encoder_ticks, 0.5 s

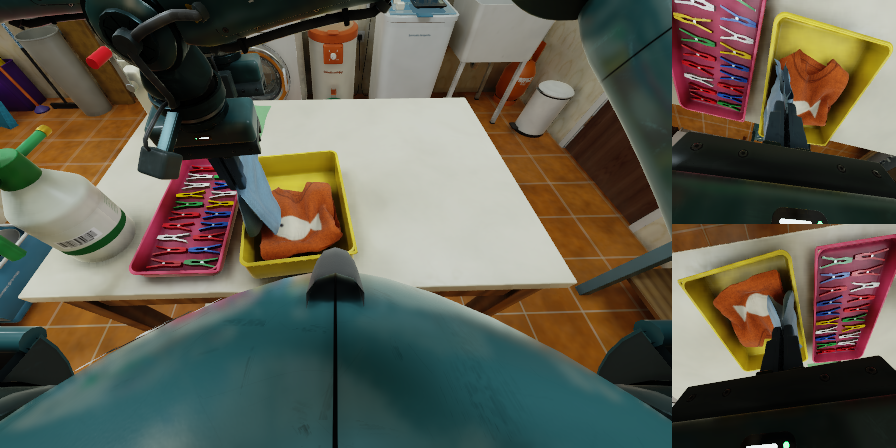R joints 118 -12 -103 83 -67 75 -98, 374 151 1083, 13 2 -99, -12 99 0, 3. L joints 113 32 -113 83 -63 85 53, 498 165 1073, -13 -5 -99, 13 -99 3, 3. Torso joints 440. Base. Head 0 55. Camera 102 0 1357, 57 0 -82, 0 -100 0
3387,1913,873,2987,1281,2904,936,3,3329,2412,764,2998,1335,3020,2647,3,440,0,0,2048,2047,2674

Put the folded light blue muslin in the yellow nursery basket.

3363,2000,839,3099,1243,2801,952,0,3301,2326,742,2966,1307,3017,2685,1,439,0,0,2048,2046,2673
